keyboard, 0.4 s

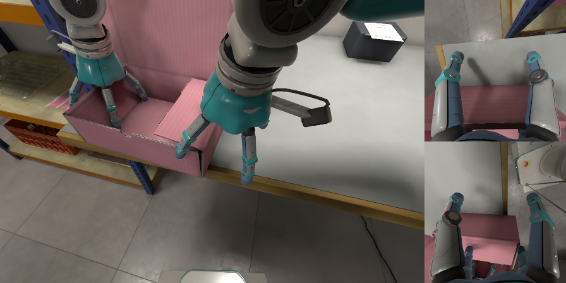R 19 234 200, -11 98 19, -90 -2 -43, 126, tips 0 -73 123, 73 0 123, 0 73 123, -72 0 123. L -228 287 348, -19 98 7, -41 -14 90, 126, tips 0 73 123, 73 0 123, 0 -71 123, -72 0 123. Base. Head 1 51. Camera 1091, 0 78 63, 100 0 0

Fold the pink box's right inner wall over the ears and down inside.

R> d3 r9 w23 k13 q3 j2 L> d1 r1 w2 x10 middle 0 -1 1 ring -1 0 -1
